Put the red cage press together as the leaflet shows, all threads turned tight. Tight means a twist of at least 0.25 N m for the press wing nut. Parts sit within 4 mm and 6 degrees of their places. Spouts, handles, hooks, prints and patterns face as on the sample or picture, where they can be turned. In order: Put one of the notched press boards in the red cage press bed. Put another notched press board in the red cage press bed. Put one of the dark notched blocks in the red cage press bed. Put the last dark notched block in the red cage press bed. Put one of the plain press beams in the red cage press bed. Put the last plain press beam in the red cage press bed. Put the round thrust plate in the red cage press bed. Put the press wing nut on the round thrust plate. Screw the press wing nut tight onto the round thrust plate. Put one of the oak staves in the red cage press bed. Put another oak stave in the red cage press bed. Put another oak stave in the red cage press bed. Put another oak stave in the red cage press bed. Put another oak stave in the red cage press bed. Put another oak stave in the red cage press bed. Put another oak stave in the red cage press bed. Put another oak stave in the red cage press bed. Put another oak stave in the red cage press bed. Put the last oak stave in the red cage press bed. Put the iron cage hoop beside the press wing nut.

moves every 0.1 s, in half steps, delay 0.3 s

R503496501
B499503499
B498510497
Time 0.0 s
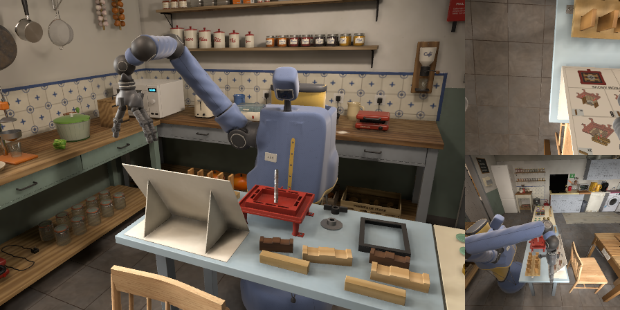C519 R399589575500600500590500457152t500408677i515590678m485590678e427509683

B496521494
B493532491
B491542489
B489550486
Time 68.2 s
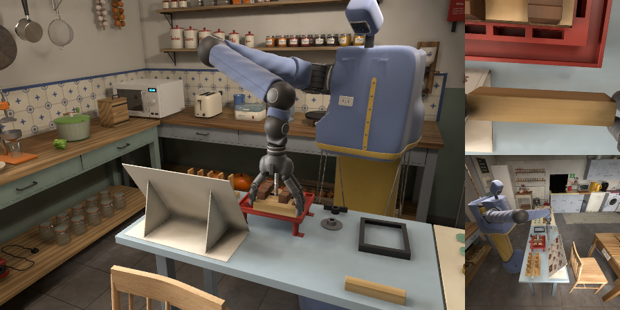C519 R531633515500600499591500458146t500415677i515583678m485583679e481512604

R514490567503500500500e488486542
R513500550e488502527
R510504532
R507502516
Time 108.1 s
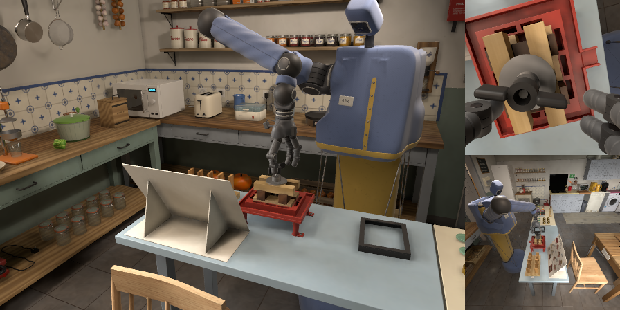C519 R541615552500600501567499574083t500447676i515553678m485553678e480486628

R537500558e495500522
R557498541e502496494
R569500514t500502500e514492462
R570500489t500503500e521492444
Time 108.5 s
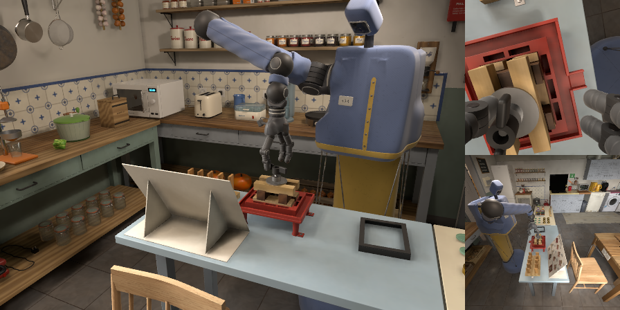C519 R539616565500600500567500574087t500443676i515553678m485553678e476488641

R561500462e524496434
R544500445t500503500e522502437
R519500443e513504456
R500500450e505508475
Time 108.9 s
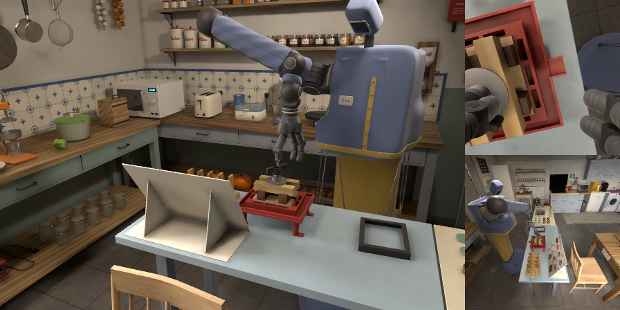C519 R552616566499600500568500574085t500444676i515553678m485553678e479485634

R489498464t500500501e498508493
R488498477t500499501
hold
Rt500498500
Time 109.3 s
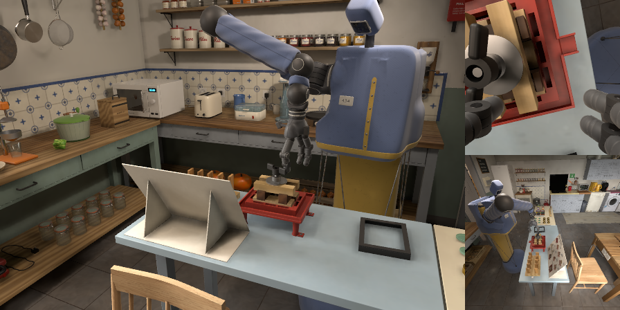C519 R554616555500600501568500574082t500447676i515553678m485553678e483485623

R503496500t500498500
Rt500498499
R503498500t500498499
Rt500497499
hold
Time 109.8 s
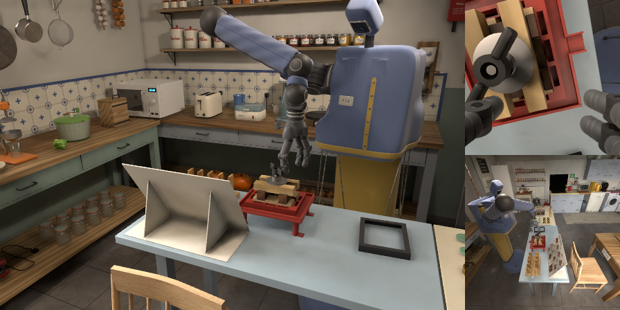C519 R553616553500600500567500574083t500447677i515553678m485553678e484485622

Rt500498500
hold
hold
R495500493
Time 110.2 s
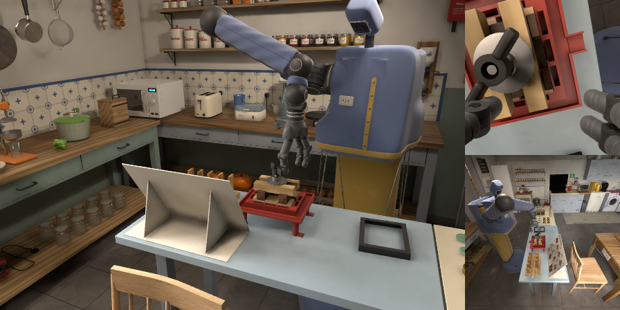C519 R553616553500600500567500574084t500445676i515553678m485553678e484485622

R486500488
R472498487t500499501
R458498491
R446500504
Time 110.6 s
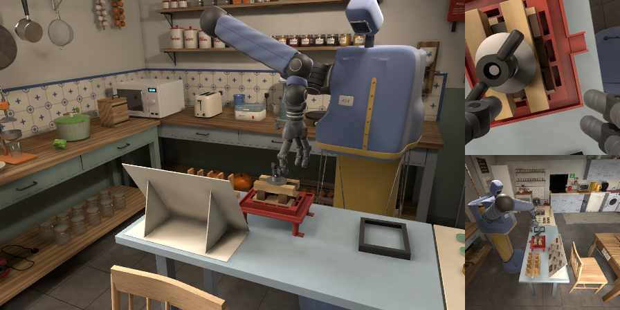C519 R552617552500600500567500574085t500445676i515553678m485553678e483486622

R441500523e472510558
R453498546e473504569
R474498562
R504500566t500500499
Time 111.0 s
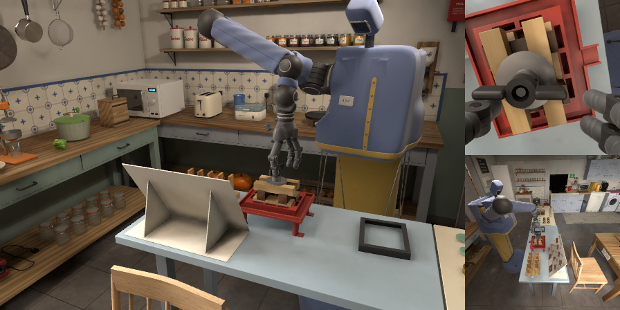C519 R542617552500600501567500574085t500445677i515553678m485553678e480488627

R529500561
R553500545
R566500524t500503500e512490473
R569500496e521488450
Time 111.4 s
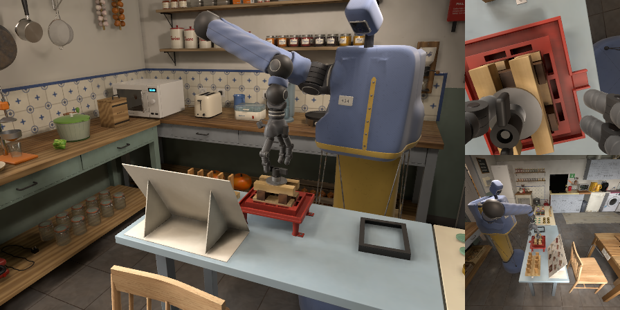C519 R538617564500600500567500574087t500443677i515553678m485553678e476489639

R564498471t500504500e525492437
R547500448e522500437
R523500436t500502500e518504447
R493500437e506510471
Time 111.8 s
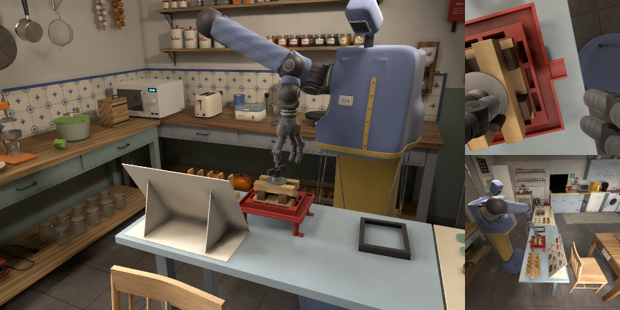C519 R551618567499600500568500574085t500444677i515553678m485553678e478486634

R468498444e495512493
R447498463t500498500e484514518
R438500484e477514536
R443500509t500497500e471516549
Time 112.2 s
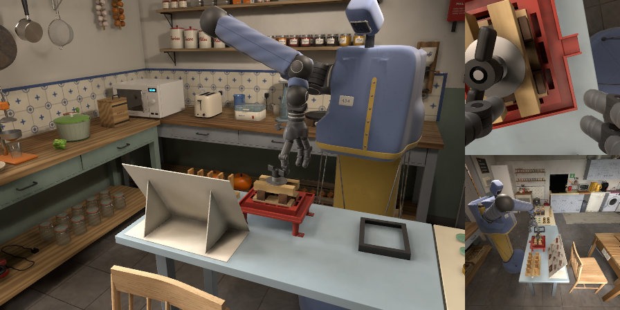C519 R553618554500600501568500574082t500448676i515553678m485553678e483486622

R452498525t500497500e473512553
R469498537t500497500e479508550
R482498537
R493498533
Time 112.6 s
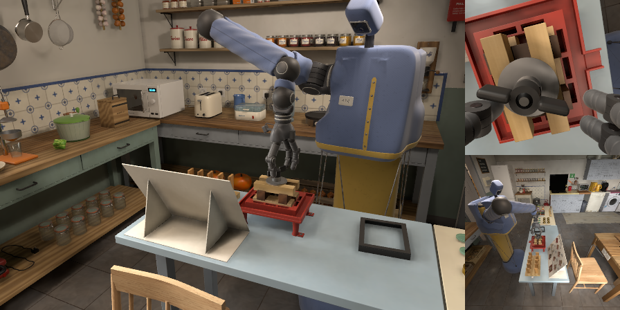C519 R541619552500600501567499574083t500447676i515553678m485553678e480488628

R499498528
R502498523
R504498520t500503500
R505498515
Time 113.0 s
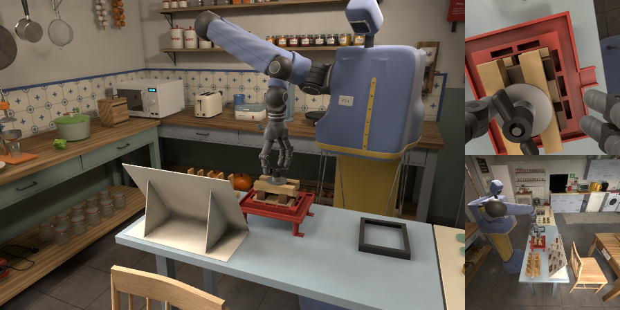C519 R537618559500600500567500574087t500443676i515553678m485553678e476489636

R507498514t500507501
Rt500509501
R504498508t500511500
Rt500512500
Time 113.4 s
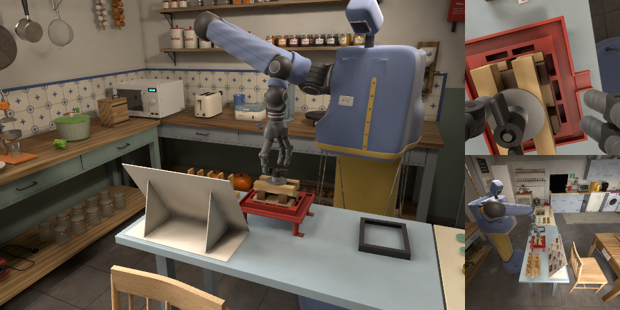C519 R537618562500600500567500575091t500439676i515553678m485553678e475489639

Rt500514500
R503498505t500506500i500496500m500496500
R502498494t500503500i500488500m500488500
R500496482t500502500i500488500m500488500
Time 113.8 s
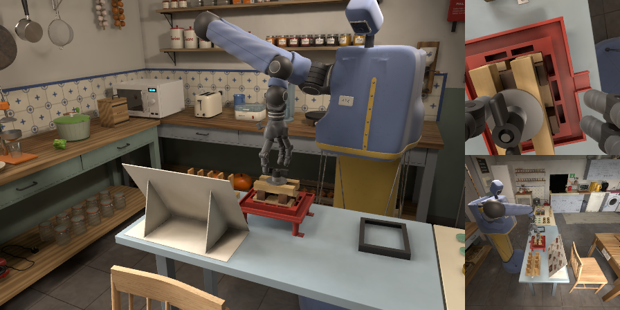C519 R537618562500600500566500575091t500439677i515553678m485553678e475489639

R500482479500506500500i500488500m500488500
R496468486500510500500i500488500m500488500e506486508
R477468509500520500500i500488500m500488500e495490540
R453478534500534500500i500488500m500488500e480506570
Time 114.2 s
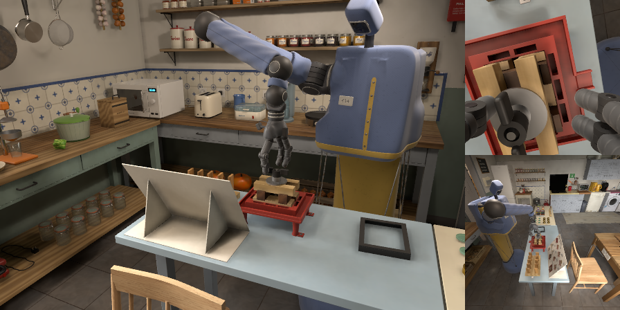C519 R536618560500600500567500574078t500441677i515542678m485542678e476489638

R432498555500550500500i500488500m500488500e467528592
R423514563500562500500t500505500i500498499m500499499e464540598
R423522563500570500500t500517499i500493497m500493497e467546595
R425524560500570503500t500507500i500495500m500495500e471546590
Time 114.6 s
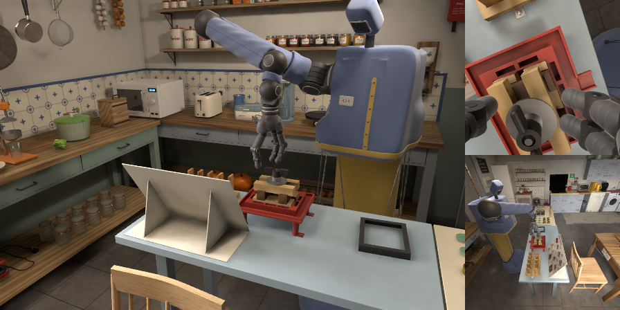C519 R529613564500600500580500560064t500441677i515528678m485528678e475487645

R430526558500570503500t500510500i500497501m500498501e475548589
R430526558502568501500t500512500i500498501m500498501e479550590
R431526557500564500500t500512500e486550585
R436528553500556500500t500512500i500499500e488548582
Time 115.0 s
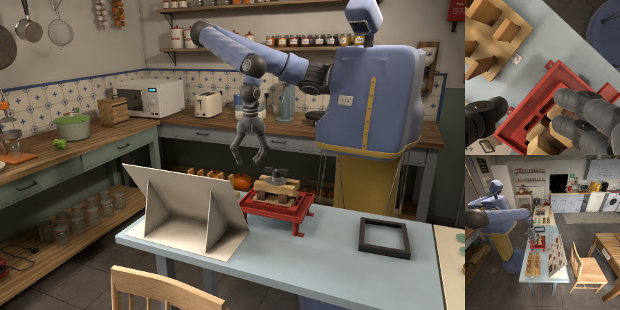C519 R513618577500600500599500515046t500452676i515521677m485521677e468496665

R446526546500544503500t500512500
R459522533500530503500t500512500
R476518522502520501500t500506500i500499500m500499500
R487514512502512501500t500511496i500490497m500490497
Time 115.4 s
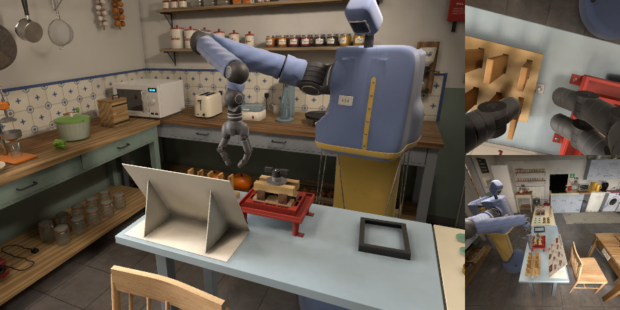C519 R498625588501600500596499471030t500466676i515519678m485520678e465506684

R496506505t500503500i500500501m500500501
R502500501t500505499i500497499m500498500
Rt500511496i500493497m500493497
Rt500500501i500504501m500503501
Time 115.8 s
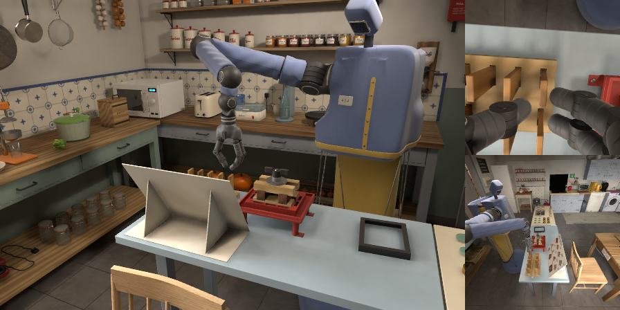C519 R493629592500600500591500458013t500479675i515515677m485515676e464511690

hold
hold
R503496500
Ri500501500
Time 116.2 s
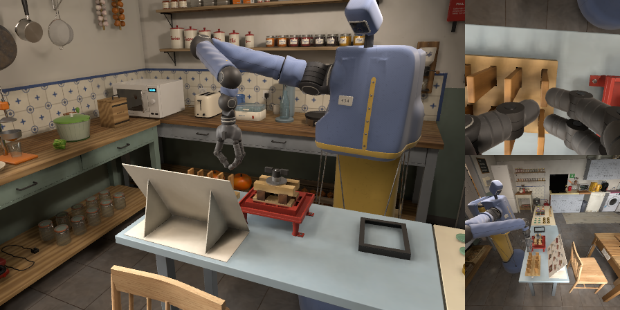C519 R493629593500600500591500459008t500483674i515515677m485515677e464511690

Rm500501500
R503496500
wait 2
R506512502
R507528501
R507544501
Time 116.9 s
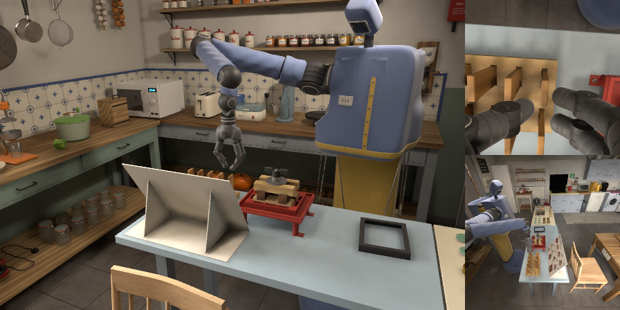C519 R493629592500600500591500459017t500480676i515520678m485519678e464511690

R506548500e492520494
R504540501
R504526501
R504512501
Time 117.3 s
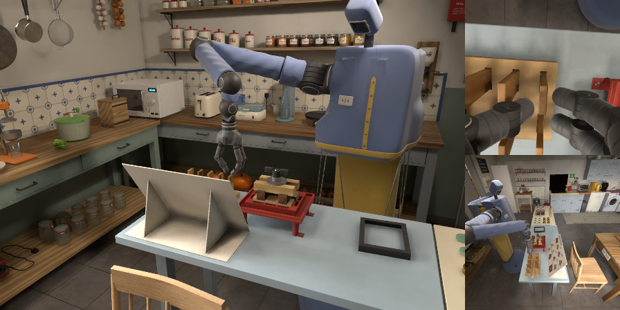C519 R494636592500600500591500459017t500480676i515520678m485519678e463514689

hold
hold
Rt500503500i500496500m500496500
Rt500504500i500495500m500495500
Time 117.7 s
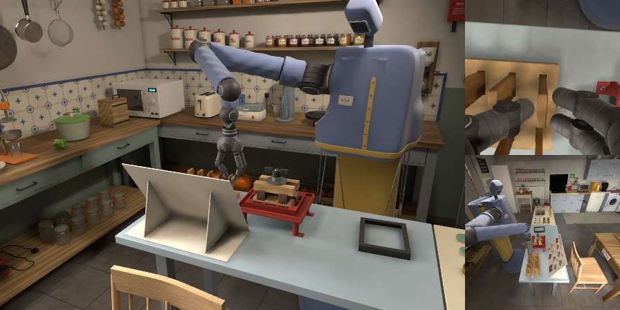C519 R494641593500600500591500459017t500480676i515520678m485519678e462516687

Rt500504500i500495500m500495500
Rt500504500i500495500m500495500
Rt500504500i500495500m500495500
Rt500501500i500499500m500499500
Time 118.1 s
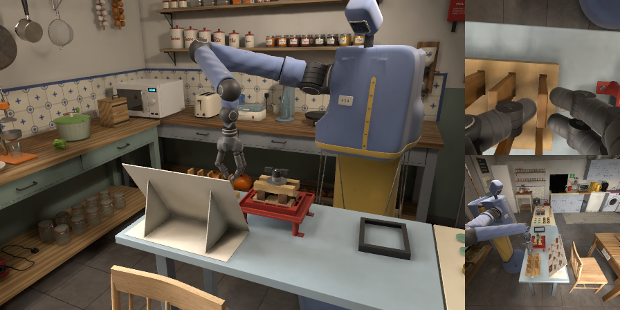C519 R494641593500600500591500459010t500483676i515516678m485516678e462516687

Rt500511495i500492496m500491496
Rt500522489i500483492m500483492
R503496500t500529484i500477489m500477489
R503482500i500478489m500478489
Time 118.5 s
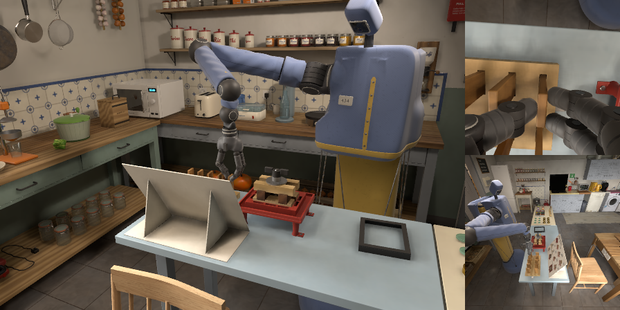C519 R494641593500600500591500459007t500484677i515514679m485514679e462516687

R504464501i500477489m500477489
R510436498e508476515
R521414494500496500500e512462510
R544410482500476500500e513452490
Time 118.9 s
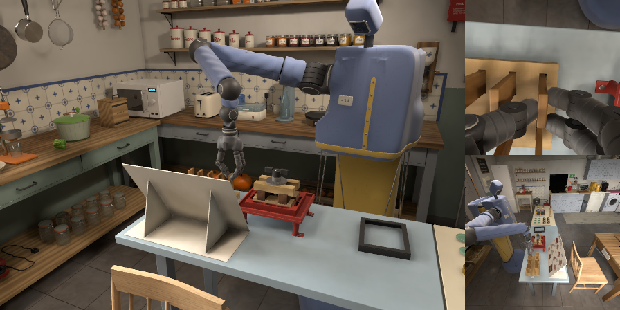C519 R494639592500600500591500459003t500486676i515512678m485512678e462516687

R566420472502452501500
R574442466502438501500
R577460465500432500500e513460445
R574478468501430498500e511466444
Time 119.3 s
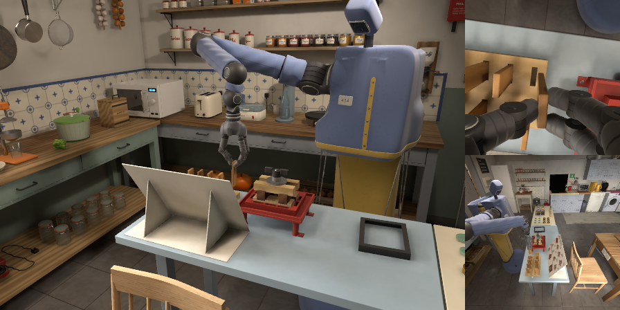C519 R500623590500600499595500469003t500486675i515512678m485512678e464508688

R573484470501430498500e511470441
R573486470500430500500e511474441
R573486470500430500500e512476439
R573486470500432500500e515476439
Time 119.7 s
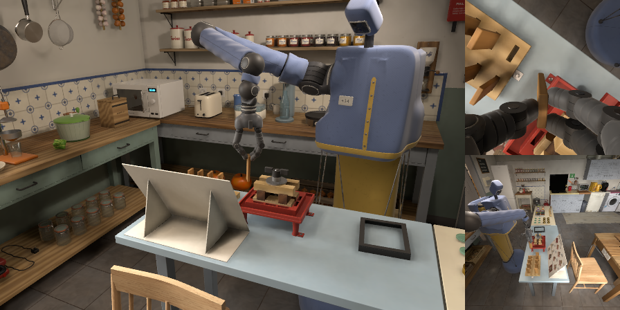C519 R515616583500600500598500518003t500486675i515512678m485512678e467497675

R575486467500432497500e518476439
R582486465500432497500e523474430
R586486463500434500500e526474420
R590490459500450500500e530478412
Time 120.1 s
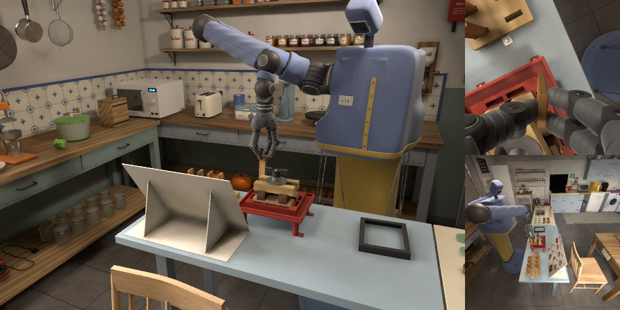C519 R529613576499600500577501563003t500486675i515512678m485512678e471490660

R587498456498468499500e531486414
R570510457e525500424
R549518463498496499500e516510438
R526520475
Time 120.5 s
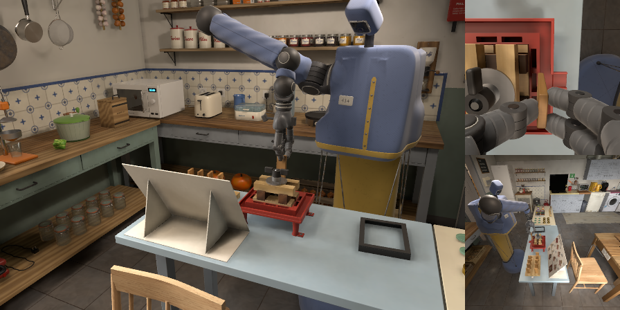C519 R547612568499600500545500589003t500486675i515512678m485512678e478483642

R513518485
hold
hold
R503498500
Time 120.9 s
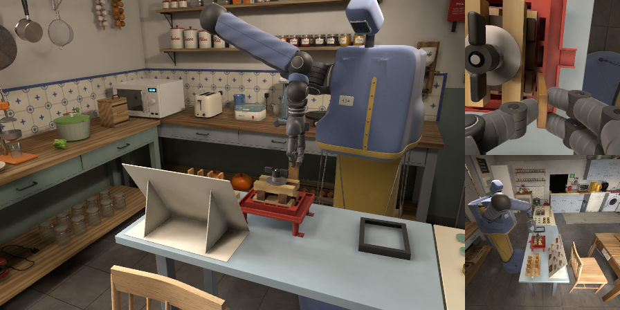C519 R555616561499600500541500591003t500486675i515512678m485512678e483483627

R503498500
hold
hold
hold
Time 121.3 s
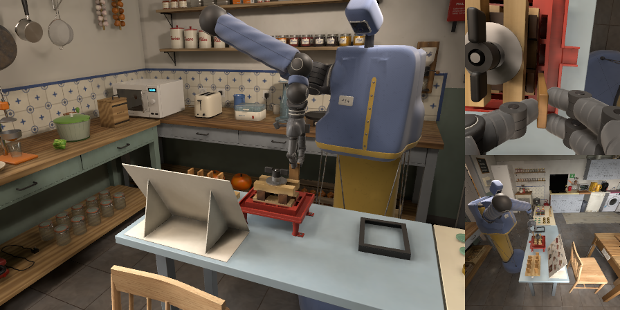C519 R555616560500600500541500591003t500486675i515512678m485512678e483484625

R503498503
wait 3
R501508498501500498500
R500520497503500497500
R500528497
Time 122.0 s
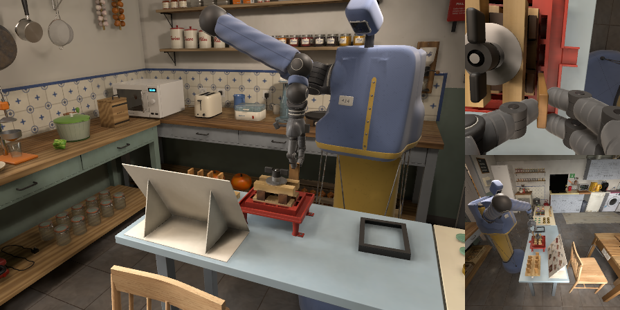C519 R555617561500600500542500591003t500486675i515512678m485512678e483484626

R501528498
R504524501
R504518501
R504508501
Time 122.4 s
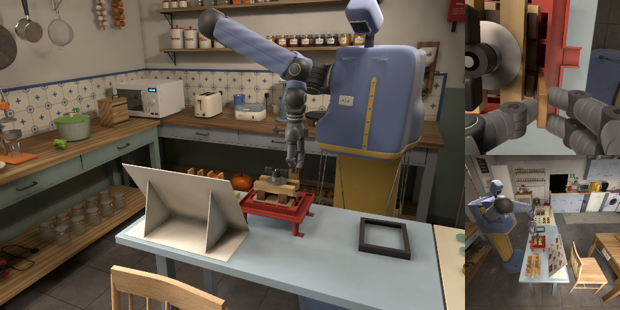C519 R555621560501600501542498591003t500486675i515512678m485512678e481488624

hold
R502498501
hold
Rt500521490i500483492m500482492
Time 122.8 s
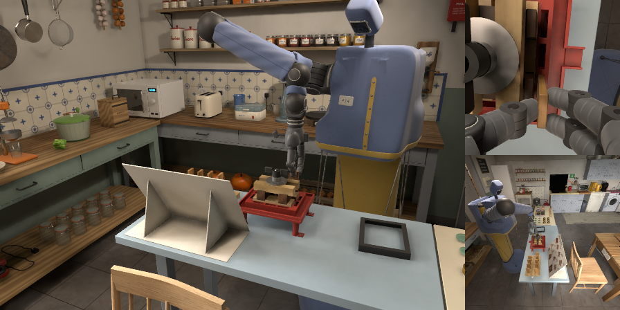C519 R555625560501600501542499591003t500486675i515512678m485512678e481491622

Rt500507497i500494498m500494498
Rt500499500i500501500m500501500
Rt500498500i500502500m500502500
Rt500497500i500503500m500503500
Rt500497500i500503500m500503500
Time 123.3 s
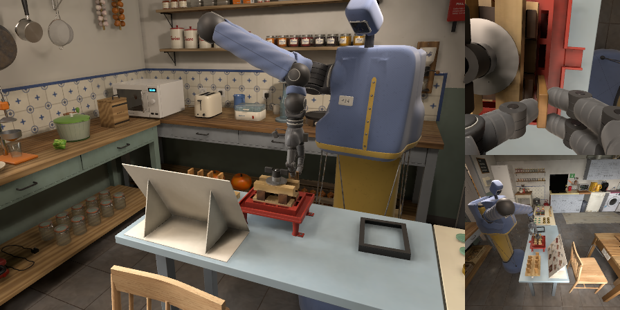C519 R555625560501600501542499591005t500485676i515513678m485513678e480491622

hold
Ri500503500m500503500
Rt500498500
Rm500502500
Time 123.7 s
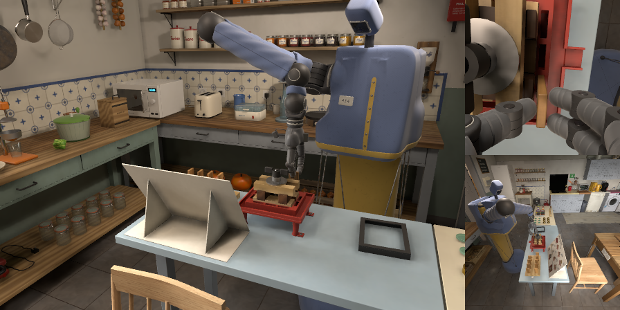C519 R555625560501600501542499591012t500482676i515517678m485516678e480491622

R503494500i500501500e502496504
R503484500
R504470501
R500446503500508500500
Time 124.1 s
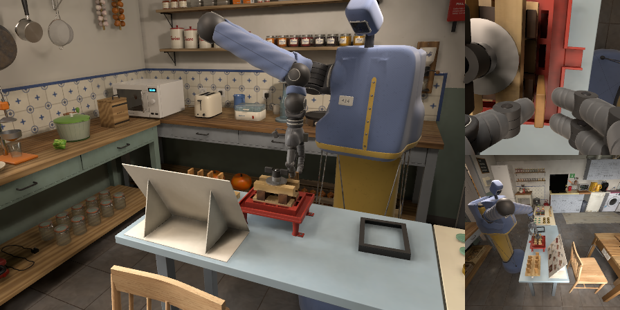C519 R555625560501600501542499591016t500480676i515519678m485519678e480491622

R495426503502518501500e502462544
R474422506502530501500e497464563
R450436510502540501500e485480576
R422470515500550500500e470508582
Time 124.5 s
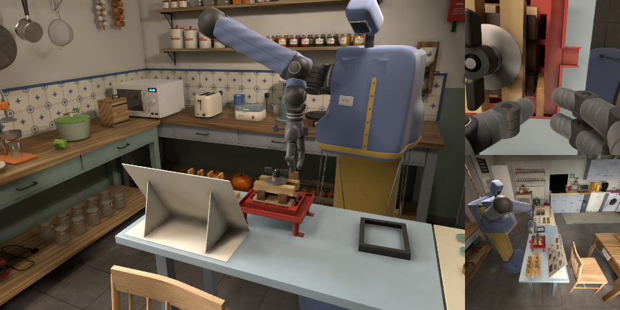C519 R554617560501600501545499589017t500480676i515519678m485519678e481487625

R404506518500558500500e460532579
R398532521502562501500e457548569
R401542518502564501500e462552560
R406544518500566503500e466552555
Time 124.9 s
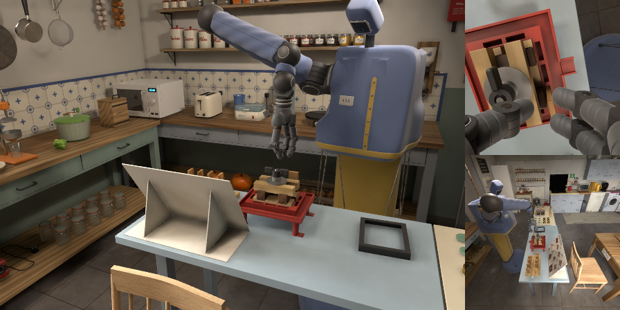C519 R541607563501600500570499571017t500480676i515519678m485519678e479482640

R409544517500566503500e470554551
R408546519500566503500e470554554
R404548518500566503500e473552553
R401550518499562504500e476554550
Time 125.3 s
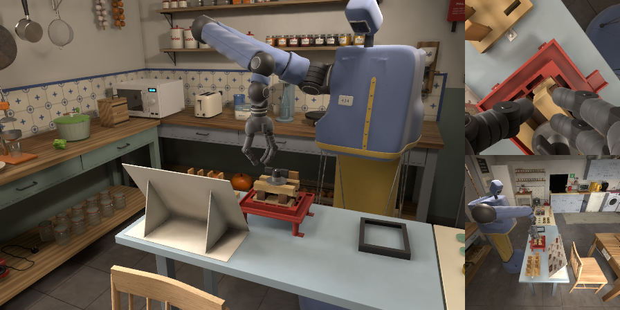C519 R520616567502600501595498531017t500480676i515519678m485519678e471492654

R405550519499556504500e480550546
R416548518500548503500e483544538
R430544511499540502500e487540528
R454544508499528502500
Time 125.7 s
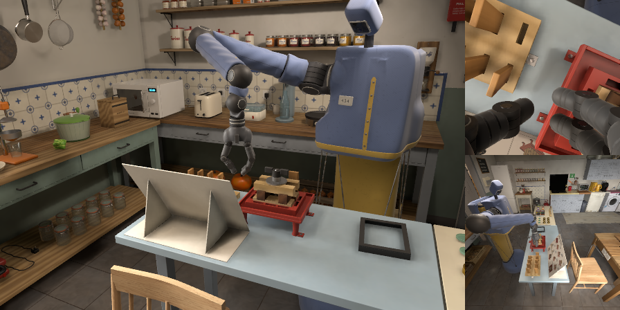C519 R500627571501600500599499486017t500480676i515519678m485519678e466502664

R472540505500518503500
R489532504500508503500
R500522500
R503508500
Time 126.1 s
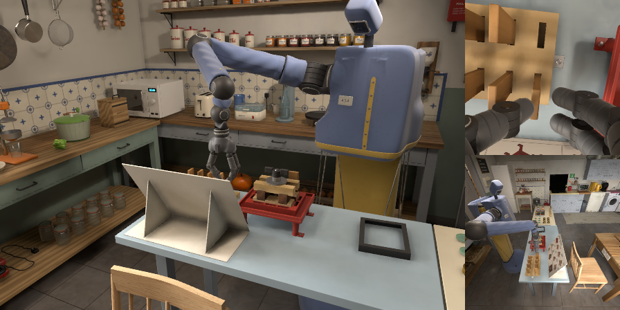C519 R486637573501600500592499460017t500480676i515519678m485519678e463510671

R503500500
hold
hold
Rt500504501i500495500m500494500
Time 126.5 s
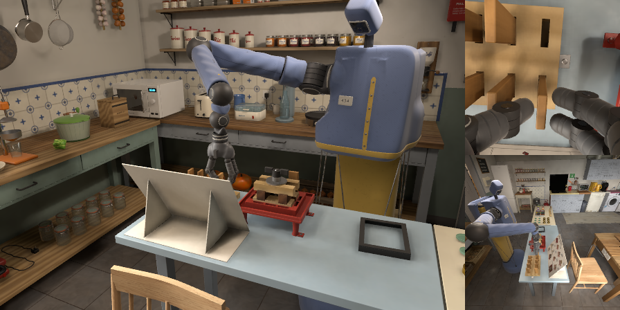C519 R485642573500600500591500458017t500480676i515519678m485519678e462513670

hold
Rt500504500i500495500m500494500
Rt500506500i500495500m500494500
Rt500501500i500495500m500494500
Rt500505498i500496498m500495498
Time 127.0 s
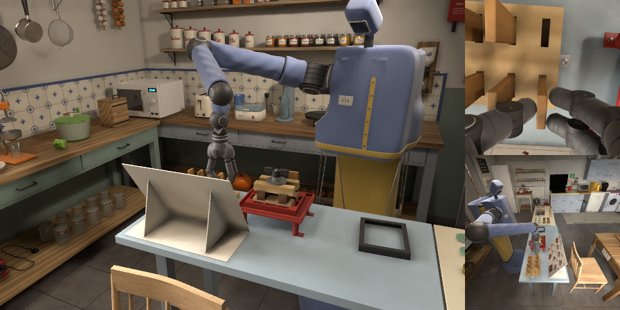C519 R485642573500600500591500459009t500483677i515515678m485515678e462513670

Rt500517491i500488494m500487493
Rt500528485i500481490m500480489
R503490500t500530484i500478490m500478489
R503476500
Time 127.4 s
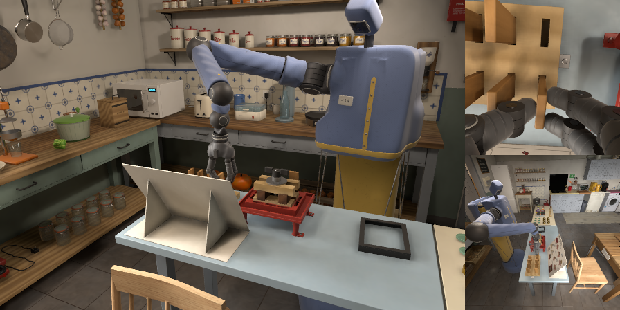C519 R485642573500600500591500459006t500484677i515513678m485512679e462513670

R510456503500494500500e505482512
R522436505500484500500i500478490e508470515
R545426509499468502500e512464513
R571426513499452502500e513462509
